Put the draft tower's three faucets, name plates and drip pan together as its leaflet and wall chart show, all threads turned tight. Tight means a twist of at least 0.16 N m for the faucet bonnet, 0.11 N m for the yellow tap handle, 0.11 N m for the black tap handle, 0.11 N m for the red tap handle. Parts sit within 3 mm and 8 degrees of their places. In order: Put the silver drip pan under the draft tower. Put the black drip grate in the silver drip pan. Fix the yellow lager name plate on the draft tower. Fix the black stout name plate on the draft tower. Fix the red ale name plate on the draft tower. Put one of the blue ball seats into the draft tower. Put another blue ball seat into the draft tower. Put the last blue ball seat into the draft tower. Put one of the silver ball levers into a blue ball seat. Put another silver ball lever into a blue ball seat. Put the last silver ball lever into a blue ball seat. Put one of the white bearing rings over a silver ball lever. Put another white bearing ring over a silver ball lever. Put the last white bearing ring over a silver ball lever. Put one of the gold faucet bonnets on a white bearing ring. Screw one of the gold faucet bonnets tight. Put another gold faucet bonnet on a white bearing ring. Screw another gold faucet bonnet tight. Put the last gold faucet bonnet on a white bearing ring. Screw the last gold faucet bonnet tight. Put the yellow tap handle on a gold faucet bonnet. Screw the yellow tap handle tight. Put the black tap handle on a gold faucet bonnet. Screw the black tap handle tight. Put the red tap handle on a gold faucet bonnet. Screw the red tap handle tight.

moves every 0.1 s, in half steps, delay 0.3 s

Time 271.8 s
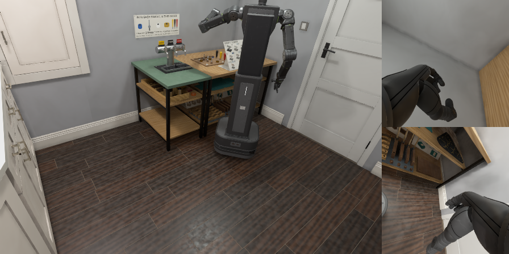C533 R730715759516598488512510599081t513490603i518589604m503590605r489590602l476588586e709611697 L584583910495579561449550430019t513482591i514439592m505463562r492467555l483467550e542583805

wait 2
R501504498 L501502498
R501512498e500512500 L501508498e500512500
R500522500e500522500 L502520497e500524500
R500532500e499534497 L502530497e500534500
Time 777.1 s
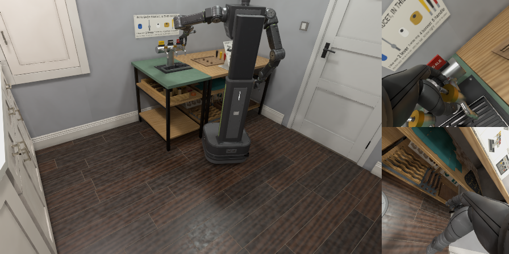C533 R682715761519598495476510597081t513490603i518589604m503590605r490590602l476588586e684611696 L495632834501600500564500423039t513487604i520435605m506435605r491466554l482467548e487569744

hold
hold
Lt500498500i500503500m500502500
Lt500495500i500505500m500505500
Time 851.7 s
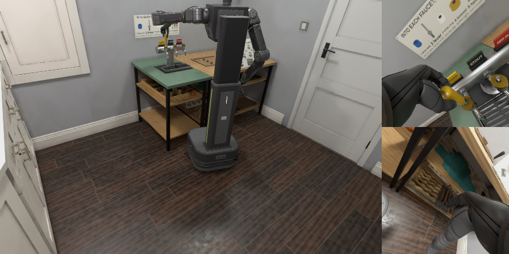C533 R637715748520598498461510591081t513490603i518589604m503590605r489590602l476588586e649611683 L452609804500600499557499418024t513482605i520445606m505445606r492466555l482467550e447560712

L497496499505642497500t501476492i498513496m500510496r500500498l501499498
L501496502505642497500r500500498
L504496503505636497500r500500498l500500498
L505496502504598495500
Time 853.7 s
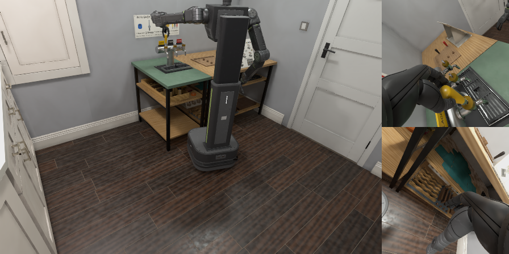C533 R637715747520598498461510591081t513490603i518589604m503590605r489590602l476588586e649611683 L452609803500600500421500439022t513479605i520445606m505444605r492464547l482465543e450562720

Lt500501500i500498500m500498500
Lt500501500i500498500m500497500
Lt500502500i500497500m500497500
Lt500506500i500492500m500493500r500500503l500501502
Lt499504500m500495500r500501503l500502504
Li499496500r500501506l500501503
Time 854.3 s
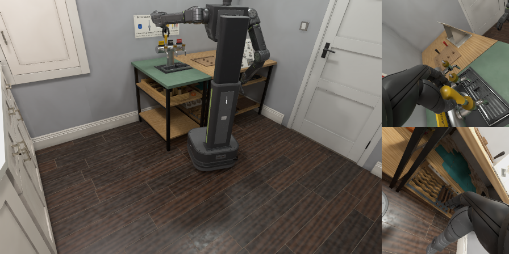C533 R637715747520598498461510591081t513490603i518589604m503590605r489590602l476588586e649611683 L452609804500600500421500439026t513481605i521443606m505442605r492465547l482465543e450562720

hold
Ll500500501
Lr500500502l500500501
L501498497500474500500l500500501e489490479
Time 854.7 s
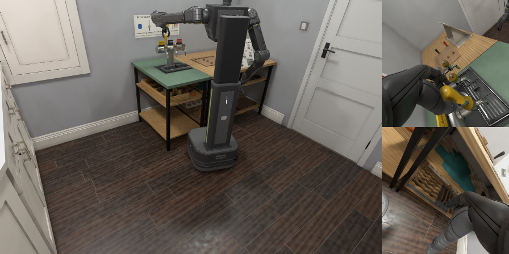C533 R637715748520598498461510591081t513490603i518589604m503590605r489590602l476588586e649611683 L452609803500600500421500439037t513486605i520435606m505436605r492466551l482467546e450562720

L501498497499430503500l500500501
L499498498499390503500r500500501l500500501
L503498496501368502500l501501503
L503496496504362498500
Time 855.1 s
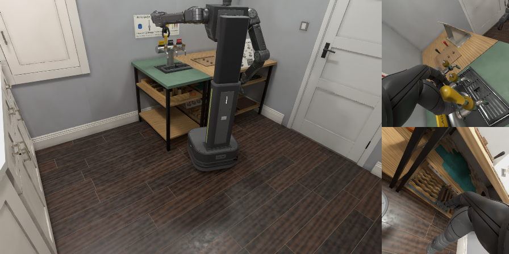C533 R637715748520598498461510591081t513490603i518589604m503590605r490590602l476588586e649611683 L452609804500600499423500437037t513486605i520436606m505436605r492467554l482467547e450562720

L506496499506360499500
L505496502504360500500
L505494504505358502500
L502494504504380503500e513504545
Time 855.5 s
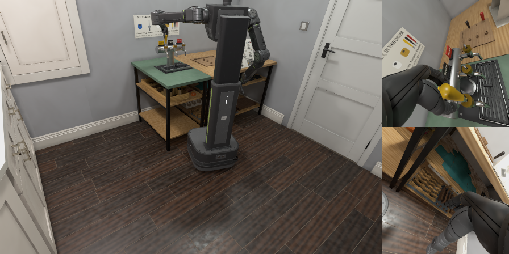C533 R637715747520598498461510591081t513490603i518589604m503590605r489590602l476588586e649611683 L452609803500600497491497400037t513486605i520436606m505436605r492467555l482468550e445558707

L501494502505424504500
hold
hold
hold
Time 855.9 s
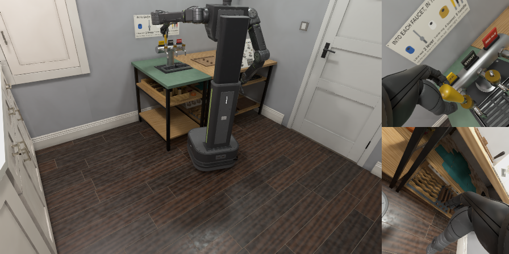C533 R637715748520598498461510591081t513490603i518589604m503590605r489590602l476588586e649611683 L452609803502600499556498417037t513486605i520436606m505436605r492467555l482468550e446559711

hold
hold
hold
L502498499t500494500i500507500m500505500
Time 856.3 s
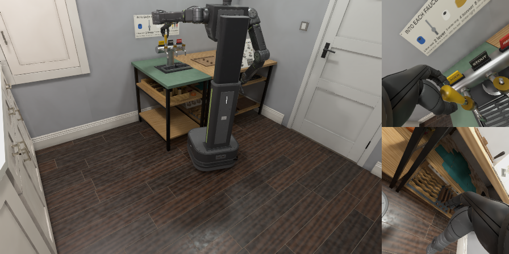C533 R637715747520598498461510591081t513490603i518589604m503590605r489590602l476588586e649611683 L452609803500600500568500427037t513486605i520436606m505436605r492467555l482468550e447559713

L503498501
Lt500494500i500508500m500505500
Lt500495500i500508500m500505500
L502498499t500497500m500505500
L502498499500508500500t500499500i500502499m501505500
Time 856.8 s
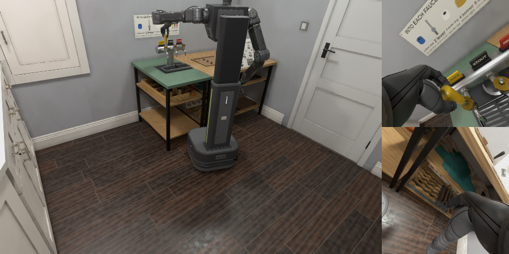C533 R637715748520598498461510591081t513490603i518589604m503590605r489590602l476588586e649611683 L452609804500600500568500427029t513482605i520441606m505440605r492467555l482468550e447559713

L501500497500546500500t500496499i500505498m500501499
L503500496499590498500t501487497i499509498m500503498r500499499l500499499
L502500495499624498500t501478494i498512497m500507497r500500498l500500498
L501498493502638499500t502473491i498515495m500510496r500500497
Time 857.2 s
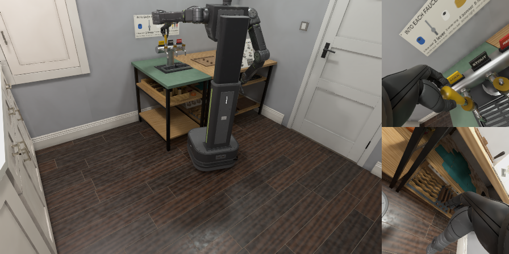C533 R637715748520598498461510591081t513490603i518589604m503590605r489590602l476588586e649611683 L452608804500600500567500426024t512482605i520445607m505445606r492467555l482468550e447559713

L500498496504640498500t502475491l501500498
L499498498504640498500r500500498l501499498
L501498502504642498500r500500498
L501496502504636495500r500500498l500500498
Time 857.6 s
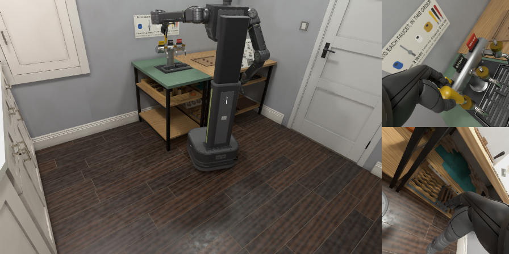C533 R637715747520598498461510591081t513490603i518589604m503590605r489590602l476588586e649611683 L453609803500600497513497401021t513480605i520446606m505445605r492467553l482467548e445558707

L504496500504600495500
Lr500500498l500500498
hold
hold
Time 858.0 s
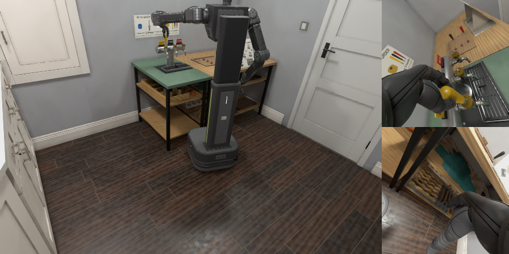C533 R637715747520598498461510591081t513490603i518589604m503590605r489590602l476588586e649611683 L452609803499600498437498422021t513479605i522447606m505445605r492467551l483467546e448561715

Lr500499499l500499499
hold
Lt501487497i498507498m500505498
Lt501500500i500501500m500501500r500501501l500501501
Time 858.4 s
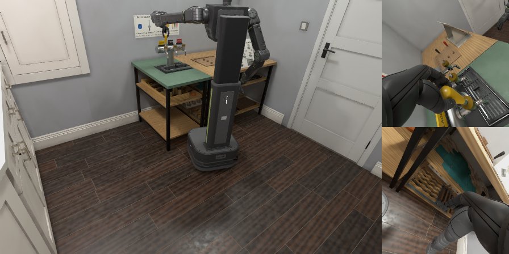C533 R637715747520598498461510591081t513490603i518589604m503590605r489590602l476588586e649611683 L452609803500600500421500439021t513479604i522447606m505445605r492467549l482467544e450562720

Lt500501500i500499500m500499500
Lt500501500i500498500m500498500
Lt500501500i500498500m500497500
Lt500502500i500497500m500497500
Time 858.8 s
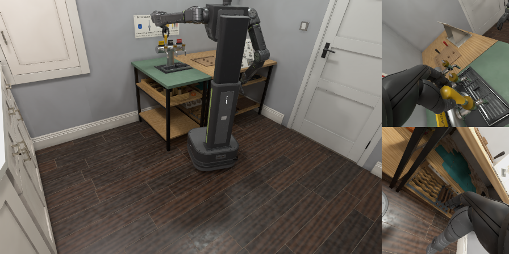C533 R637715748520598498461510591081t513490603i518589604m503590605r489590602l476588586e649611683 L452609803500600500421500439023t513481605i522446606m506444605r492466549l482466544e450562720

Lt500506499i499490499m500493500r500500501l500500501
Lt500504500i499492499r500500503l500500503
Lt500502500m500496500
Li499499500
L502498499500476500500t500499500r500500502l500500501e490490481
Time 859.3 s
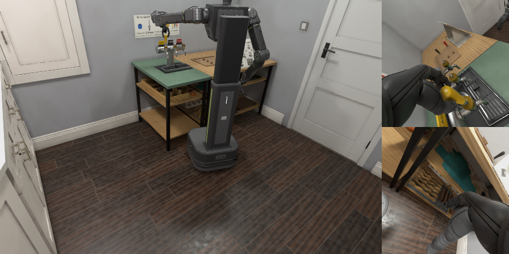C533 R637715747520598498461510591081t513490603i518589604m503590605r489590602l476588586e649611683 L452609803500600500421500439037t513486604i521437606m506437605r492467551l482467546e450562720

L500498500498432501500l500500501
L499500498498392501500r499499503l500500502
L500498496501370502500
L504496495504366500500
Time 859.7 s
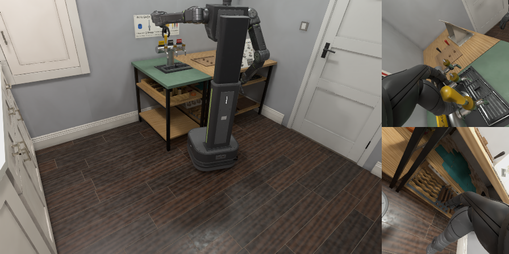C533 R637715748520598498461510591081t513490603i518589604m503590605r489590602l476588586e649611683 L452609804500600499425500433038t513486605i520436605m506436605r492467553l482467548e450561720

L506496499504366500500
L505494502504366500500
L504496503504362503500e508498532
L502494504505376504500
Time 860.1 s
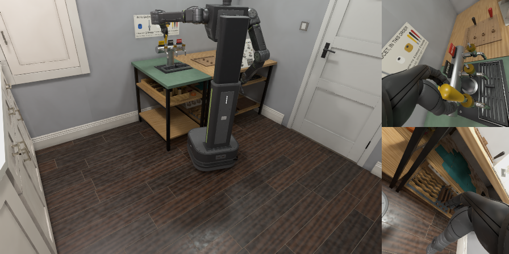C533 R637715747520598498461510591081t513490603i518589604m503590605r490590602l476588586e649611683 L452609803500600498499498400037t513486605i520436606m506436605r491466555l482467550e445557707

L501494502505416504500
hold
L501498497501486502500
hold
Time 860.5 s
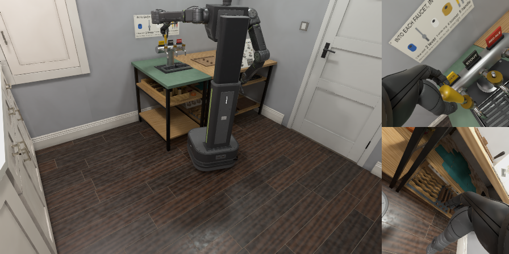C533 R637715748520598498461510591081t513490603i518589604m503590605r489590602l476588586e649611683 L452609803501600499560499420037t513486605i520436606m506436605r491466555l482467550e446557711

L501498497
hold
hold
Lt500495500i500505500m500504500
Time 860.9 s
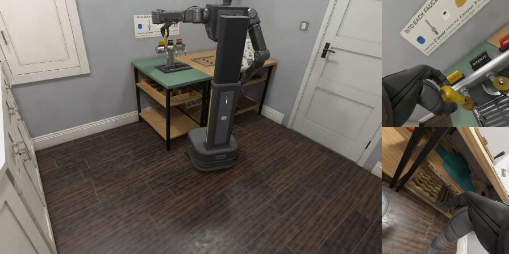C533 R637715747520598498461510591081t513490603i518589604m503590605r489590602l476588586e649611683 L452609803500600500568500427037t513486605i520436606m506436605r491466555l482467550e447558713

Lm500505500
Lt500495500i500506500m500505500
Lt500496500i500506500m500505500
Lt500496500i500506500m500505500
Lt499500500i500506500m500505500
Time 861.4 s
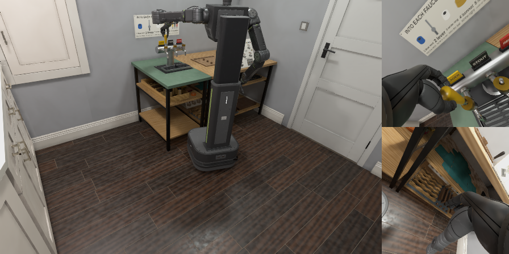C533 R637715748520598498461510591081t513490603i518589604m503590605r489590602l476588586e649611683 L452609804500600500568500427028t513481605i520441606m506440605r491466555l482467550e447558713

Lt500493499i499503499m500502499
Lt501484496i499506498m499505498r500500498l501500498
Lt503475492i498509496m499508496
Li498511496m499509496r500500497
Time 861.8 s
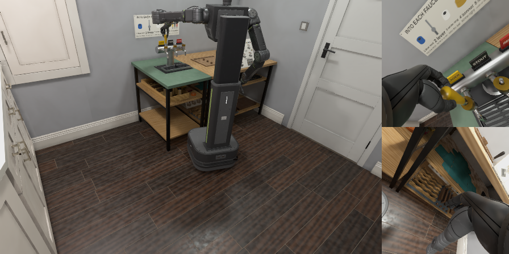C533 R637715748520598498461510591081t513490603i518589604m503590605r489590602l476588586e649611683 L452609804500600500568500427024t513482605i520445606m506444606r491466555l482467550e447558713

L502498499t502477492i498513496m500511496l501500498
Lr500500498
Lr500500498l500500498
Lr500500498l500500498
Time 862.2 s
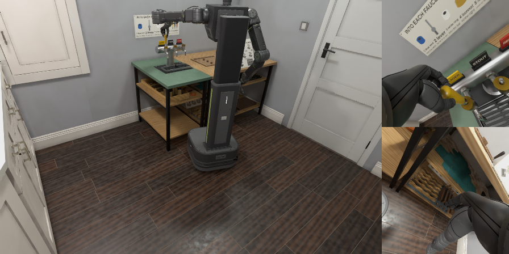C533 R637715748520598498461510591081t513490603i518589604m503590605r489590602l476588586e649611683 L452609804500600500568500427021t513478604i520444605m505444605r491466553l482467548e447558713

L501498497500518500500
L503500496500560500500r500500498l500499498
L504500495500602500500
L504500495500626500500
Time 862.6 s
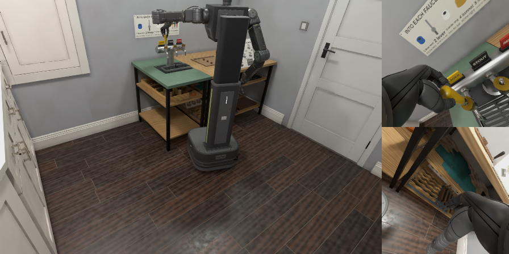C533 R637715748520598498461510591081t513490603i518589604m503590605r489590602l476588586e649611683 L452609804500600500568500427021t513478604i520445605m505444605r492466551l482467545e447558713

L501498497502634499500r500499498l500499499
L497498499502638499500
L498498501504640498500
L501498502503642496500
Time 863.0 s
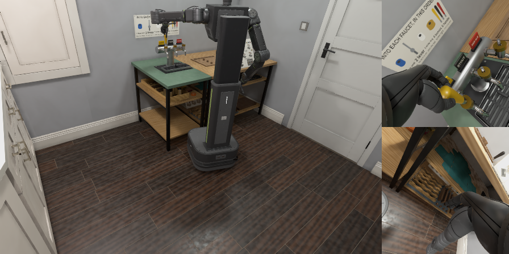C533 R637715747520598498461510591081t513490603i518589604m503590605r489590602l476588586e649611683 L453609803500600498508498400021t513478604i520445605m505444605r492466549l482466544e445557707

L504498503504630495500e530516583
L507498501504590495500
Lt500478492r500499499
hold
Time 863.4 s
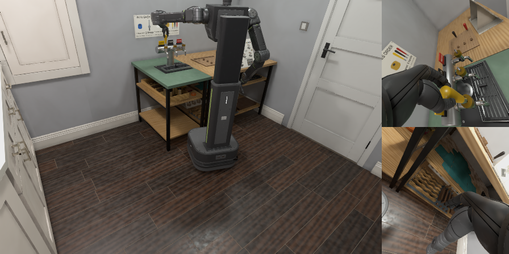C533 R637715747520598498461510591081t513490603i518589604m503590605r489590602l476588586e649611683 L452609803499600498442498419021t514478604i520445605m505444605r492466548l482465543e447559712

hold
hold
hold
hold
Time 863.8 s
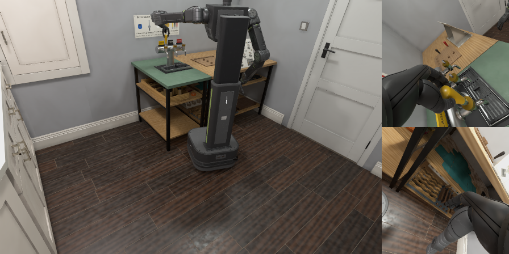C533 R637715748520598498461510591081t513490603i518589604m503590605r489590602l476588586e649611683 L452609803500600500421500439021t513478604i520445605m505444605r492465547l482465543e450560720

L502498499t500485496i499508498m500507498
Lt500496499i500502499m500502499
Lt500501500i500499500m500499500
Lt500501500i500499500m500499500
Lt500501500i500498500m500498500
Lt500502500i500498500m500497500
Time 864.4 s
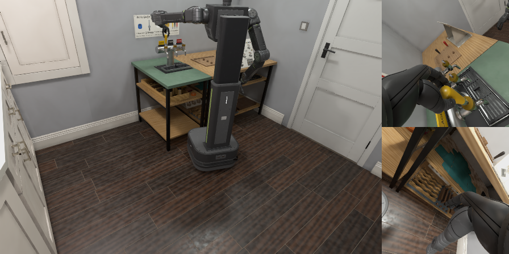C533 R637715747520598498461510591081t513490603i518589604m503590605r489590602l476588586e649611683 L452609803500600500421500439023t513479604i520444605m505443605r492465547l482465543e450560720

Lt500506500i500493500m500493500r500500501l500500501
Lm500495500r500501505l500501503
Lt500503500r500501504l500501502
Ll501501504
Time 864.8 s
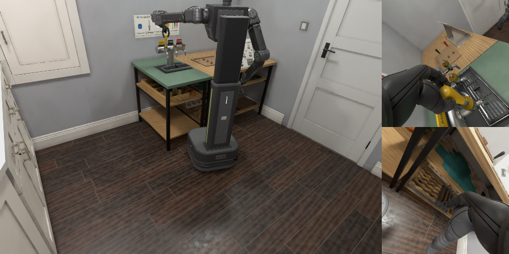C533 R637715747520598498461510591081t513490603i518589604m503590605r489590602l476588586e649611683 L452609803500600500421500439030t513482604i520440606m505439605r492465547l482465543e450560720

L502498499500486500500r500502503l500500503
L499498498498446501500
L499498498498402501500
L500498496500376500500r500499503l501501502
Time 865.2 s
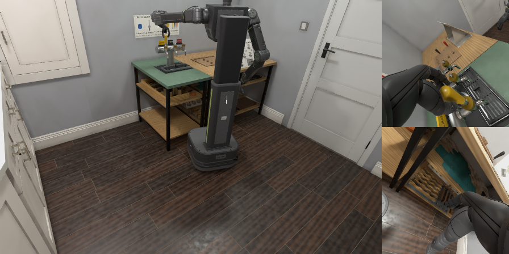C533 R637715747520598498461510591081t513490603i518589604m503590605r489590602l476588586e649611683 L452609804500600500421500439037t513486604i520436606m505436605r492466551l482466547e450560720

L504496495503366501500
L505496497503366501500
L507496501504366500500
L506496503505364502500e505494522
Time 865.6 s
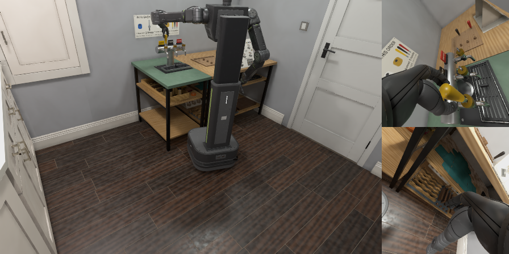C533 R637715747520598498461510591081t513490603i518589604m503590605r489590602l476588586e649611683 L451609803499600497474497404037t513486604i520436606m505436605r492467555l482467550e446558709

L503494505505366502500
L502494504505404504500
L500494500504446503500
hold
